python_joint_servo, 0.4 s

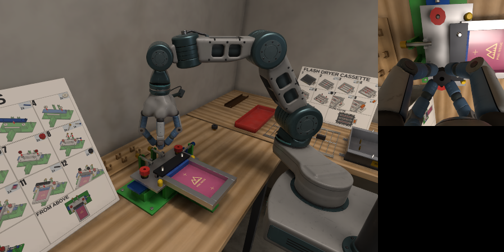R joints 42 -84 29 74 1 78 -91, 514 189 172, 0 0 -100, -67 74 0, 24, tips 0 -20 157, 22 0 157, 0 23 157, -21 0 157. Torso joints 586. Base. Camera 78 683 551, 50 -75 -44, -82 -57 5
arm.servo_j([0.725, -1.464, 0.503, 1.284, 0.013, 1.356, -1.581])
arm.gripper.move(0.024)
arm.move_thumb(0.000, -0.020, 0.157)
arm.move_index(0.022, 0.000, 0.157)
arm.move_middle(0.000, 0.023, 0.157)
arm.move_ring(-0.021, 0.000, 0.157)
torso.move(0.586)
base.move(0.000, 0.000, 0.000)

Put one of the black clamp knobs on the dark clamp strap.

arm.servo_j([0.703, -1.558, 0.486, 1.355, 0.012, 1.304, -1.464])
arm.gripper.move(0.009)
arm.move_thumb(0.000, -0.010, 0.152)
arm.move_index(0.006, 0.000, 0.149)
arm.move_middle(0.000, 0.006, 0.149)
arm.move_ring(-0.004, 0.000, 0.148)
